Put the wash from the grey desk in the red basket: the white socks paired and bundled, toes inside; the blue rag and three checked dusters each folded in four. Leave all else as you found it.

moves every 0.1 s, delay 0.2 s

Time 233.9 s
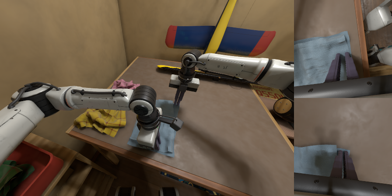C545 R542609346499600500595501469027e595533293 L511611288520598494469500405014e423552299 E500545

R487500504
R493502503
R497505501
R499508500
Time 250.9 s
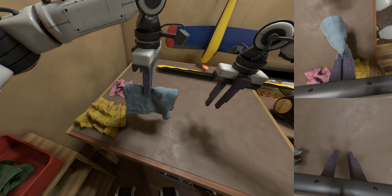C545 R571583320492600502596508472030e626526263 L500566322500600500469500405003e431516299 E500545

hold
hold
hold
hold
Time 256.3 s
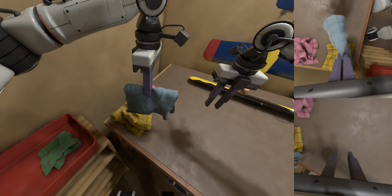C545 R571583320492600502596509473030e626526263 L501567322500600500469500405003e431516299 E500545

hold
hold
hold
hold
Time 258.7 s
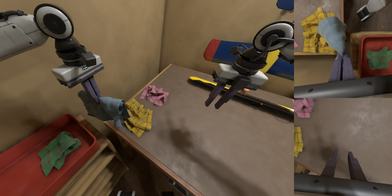C545 R571583320491600502596509473030e626526263 L441578318501600500451501413003e383528278 E500545

L462501481499502501500
L461501478499503501500
L460501475499503501500
L460500473498503501500
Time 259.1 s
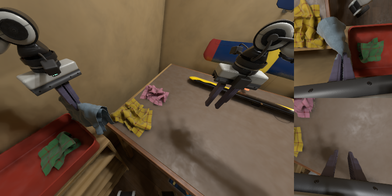C545 R571583320491600502596509473030e626526263 L424578309500600500447499415003e372530263 E500545

L460500471497502501500
L460501471497502502500
L461501469497502502500
L464501468497502502500
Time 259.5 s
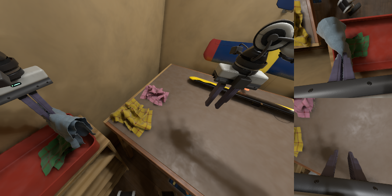C545 R571583320491600502596509473030e626526263 L408578298498600497444496417003e364533245 E500545

L467501468497501502500
L469501468497501503500
L472503468496501503500
L474505468495500503500
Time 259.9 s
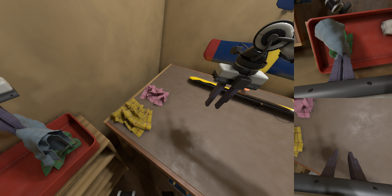C545 R571583320491600502596509473030e626526263 L391579282495600493443491419003e361536226 E500545

L475508467495500503500
L475510466494500504500
L475513466493500505500e507493468
L476514468493500505500e508485469
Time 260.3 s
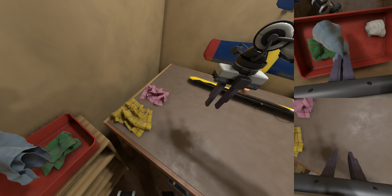C545 R571583320491600502596509473030e626526263 L381582269490599486443483419003e362537211 E500545

L478514470494500505500e509482472
L480513473494500504500e509481477
L483510478495500504500e508481483
L487508483496500503500e507482488
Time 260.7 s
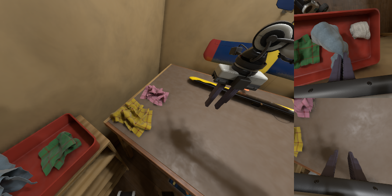C545 R571583320492600502596509473030e626526263 L371589255484596476445471422003e366530199 E500545

L493504490
hold
L500500500
hold
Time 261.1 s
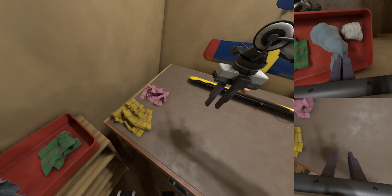C545 R571583320492600502596509473030e626526263 L367591251481594473446467423003e368525195 E500545

hold
hold
hold
hold
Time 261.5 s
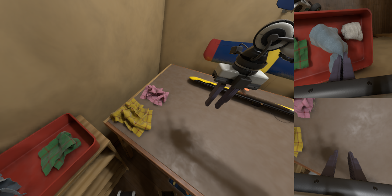C545 R571583320492600502596509473030e626526263 L367591251481594473446467423003e368525195 E500545

hold
hold
hold
hold
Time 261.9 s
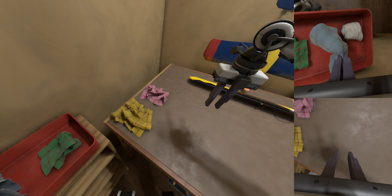C545 R571583320492600502596509473030e626526263 L367591251481594473446467423003e368525195 E500545

hold
hold
hold
hold
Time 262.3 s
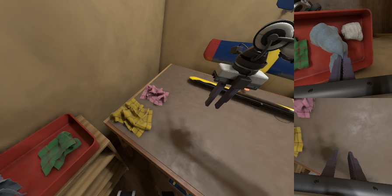C545 R571583320492600502596509473030e626526263 L367591251481594473446467423003e368525195 E500545

hold
hold
L493498491495500504500e500493502
L486497482491500507500e502484503
L483496477489500508500e503481503
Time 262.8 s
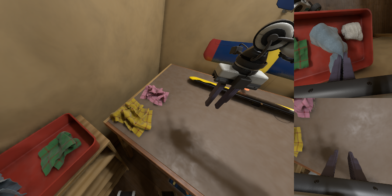C545 R571583320492600502596509473030e626526263 L365590248478592468447461425003e368524195 E500545

L482497477489500508500e503481504
L486502481491500506500e503482506
L491509487493500504500e501485508
L494518491495500504500e500484513
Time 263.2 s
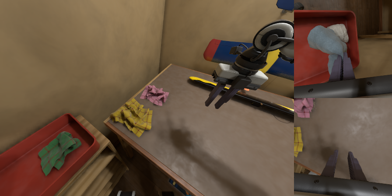C545 R571583320492600502596509473030e626526263 L359591239469584455452445431003e370515197 E500545

L496525494497501503500e498491514
L499523499e496500512
L502518504500500500500e494507511
L507515510
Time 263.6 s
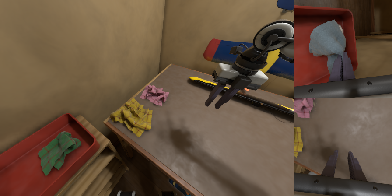C545 R571583320492600502596509473030e626526263 L357599237466581452453441434003e369512203 E500545

L510513515
L512513516
L512513516
L512514517
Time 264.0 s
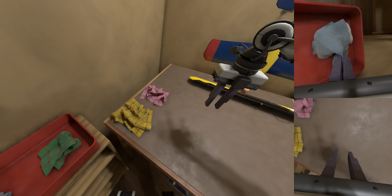C545 R571583320492600502596509473030e626526263 L362606244466581452453441434003e365518210 E500545

L512514518
L513513519
L513512519501500499500
L513512519504500497500
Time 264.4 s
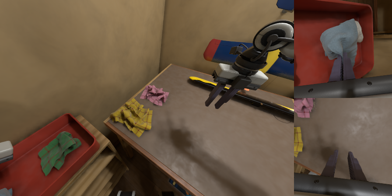C545 R571583320492600502596509473030e626526263 L368612252466581452453441434003e362528220 E500545

L513512519507500495500
L513511519509500494500
L513510518510500494500
L513510518510500493500
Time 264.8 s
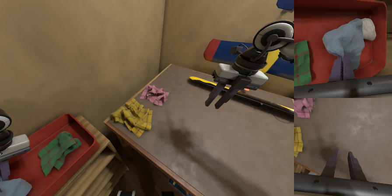C545 R571583320492600502596509473030e626526263 L373617259472587459450450429003e361532223 E500545

L513510518510500492500
L511509516510500493500
L509507513509500494500
L506504508
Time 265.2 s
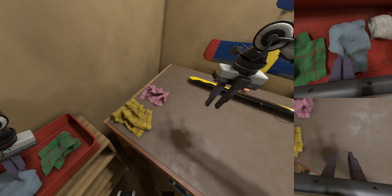C545 R571583320492600502596509473030e626526263 L378622267482595474445469422003e362530222 E500545

L502501503502500499500
hold
hold
hold
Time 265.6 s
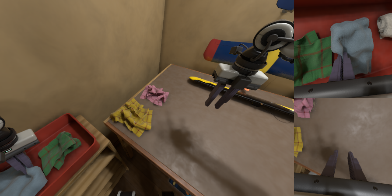C545 R571583320492600502596509473030e626526263 L379622269484596478445473421003e362529221 E500545

L499504498504500497500
L498508496508500494500
L497509495509500493500
L497508496509500494500
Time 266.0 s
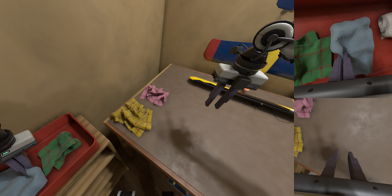C545 R571583320492600502596509473030e626526263 L379624268488598483444480420003e363525217 E500545

hold
L500501499502500499500
L500501500
hold
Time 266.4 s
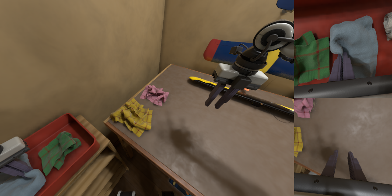C545 R571583320492600502596509473030e626526263 L378626267494599492443490419003e364519211 E500545

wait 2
L501500501500500499510
L502500502501500499518
L502500503
L502500503501500499529
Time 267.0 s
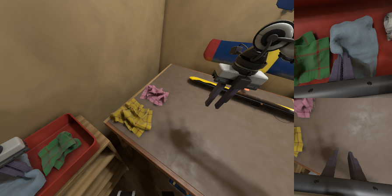C545 R571583320492600502596509473030e626526263 L379626267495600492443490419003e364520211 E500545

L502500503502500499500
L501499502502500499514
L501493502
L501486502
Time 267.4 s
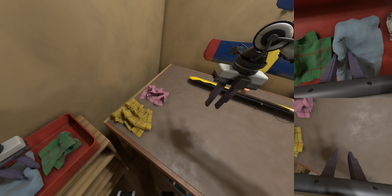C545 R571583320492600502596509473030e626526263 L379626268496600494443492418034e365519211 E500545

L501480502e502499491
L501477502500500500503e503497491
L501474502e503497491
L501471503e503497493
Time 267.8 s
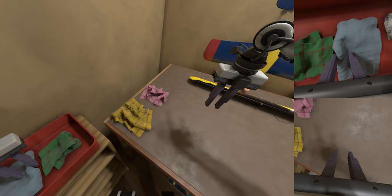C545 R571583320492600502596509473030e626526263 L380619269496600495443493418037e366518208 E500545

L500467507
L499464509499500500503
L498466509
L498473508
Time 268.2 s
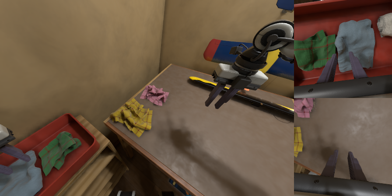C545 R571583320492600502596509473030e626526263 L380603272496600494442493418040e366517205 E500545

L499485505
hold
L500500500
hold
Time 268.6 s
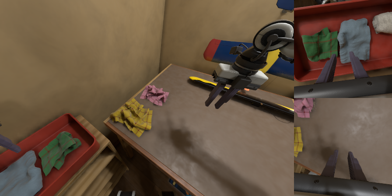C545 R571583320492600502596509473030e626526263 L379595274496600494442493419040e366517206 E500545

L501500500
L510499500
L522498500
L531496500
L535496500500500500503
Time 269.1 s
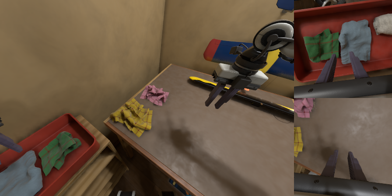C545 R571583320492600502596509473030e626526263 L384595274496600494442493419040e366518207 E500545

L532496499
L526497499
L515498500
hold
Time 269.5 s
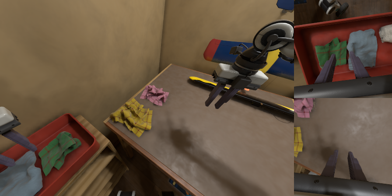C545 R571583320492600502596509473030e626526263 L398593274495600494443493419043e364522213 E500545

hold
hold
hold
hold
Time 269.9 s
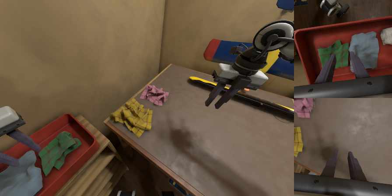C545 R571583320492600502596509473030e626526263 L399593274496600494443493419043e363523214 E500545

L496508488500500497500
L493517476499500493504
L491522469498499492500e515480464
L491526469498499491506
L494528476498500493500
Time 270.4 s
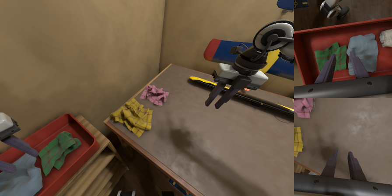C545 R571583320491600502596509473030e626526263 L396599266504600492443496418047e368516202 E500545

L497527483499500495500
L499526489499500496500
L499522493
L499513497500500499500
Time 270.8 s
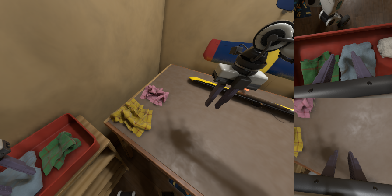C545 R571583320492600502596509473030e626526263 L395610257513599490443500418049e370513198 E500545

L500504499
hold
hold
hold
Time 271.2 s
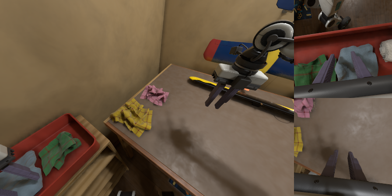C545 R571583320492600502596509473030e626526263 L394615256515598490443500418049e370513198 E500545

hold
L501500501
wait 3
L499507500
L497515500
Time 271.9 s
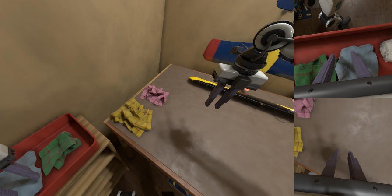C545 R571583320492600502596509473030e626526263 L395615256514598490443500418049e370513199 E500545

L497519500
L498519500
L499517499
L499514499
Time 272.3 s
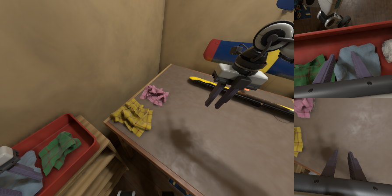C545 R571583320492600502596509473030e626526263 L394621256515598490442500418049e368515202 E500545

L500511500
L500508500500500500489
L499505499
L497502496500500500476
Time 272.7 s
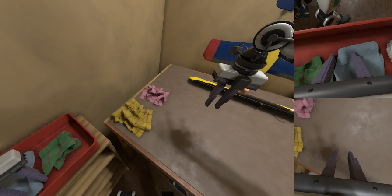C545 R571583320492600502596509473030e626526263 L394628256515598490443500418049e367517205 E500545

L496500495
L497500495500500500490
L497500495500500500490
L497500495500500500490
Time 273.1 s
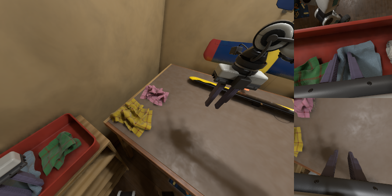C545 R571583320492600502596509473030e626526263 L392628254515598490443500418025e367516204 E500545

L498501497500500500490
L498501498
L499500499500500500492
L500500500500500500492
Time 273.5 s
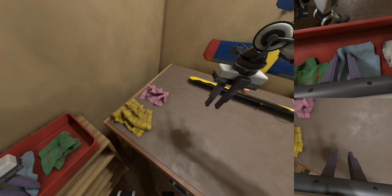C545 R571583320492600502596509473030e626526263 L391628253515598490442500418015e368515203 E500545

L500501500
hold
hold
hold
hold
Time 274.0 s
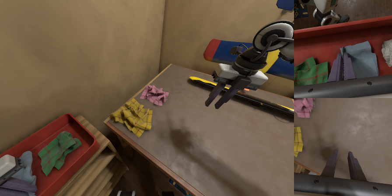C545 R571583320492600502596509473030e626526263 L391628253514598490443500418006e368514203 E500545

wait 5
L501500500
L500496500
L500490500
L500484500500500500495e505497489
L500481499
L499480499
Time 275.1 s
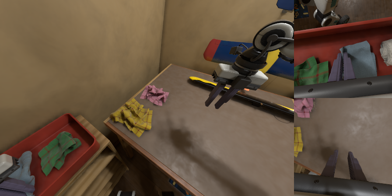C545 R571583320492600502596509473030e626526263 L391624253514598490442500418005e369513200 E500545

L499480499
L498479498
L497478498
L497480499
